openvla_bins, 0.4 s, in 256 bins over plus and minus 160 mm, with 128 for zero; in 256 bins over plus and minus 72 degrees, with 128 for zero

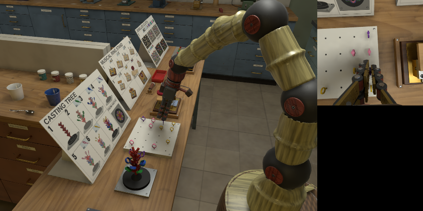R 19 45 1176, -24 78 59, 24 -54 81, 4. Base. Camera 1594, 0 -84 -55

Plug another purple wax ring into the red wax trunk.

108 111 69 131 136 127 0 128 128 128
